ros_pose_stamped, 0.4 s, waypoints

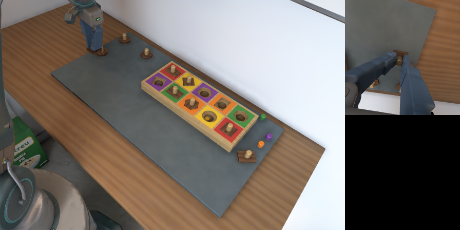R 561 199 101, 0 1 -100, 28 96 1, 15. Base. Camera 17 -361 659, 58 24 -78, 48 -88 9
pose: {position: {x: 0.5607, y: 0.1990, z: 0.1012}, orientation: {x: -0.142, y: -0.990, z: -0.006, w: 0.002}}
gripper: {position: 0.0149}
base: {forward: 0.0000, left: 0.0000, turn_left: 0.000}

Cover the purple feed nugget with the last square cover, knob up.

pose: {position: {x: 0.5717, y: 0.0508, z: 0.1078}, orientation: {x: -0.057, y: -0.998, z: -0.007, w: 0.004}}
gripper: {position: 0.0122}
base: {forward: 0.0001, left: 0.0000, turn_left: 0.000}
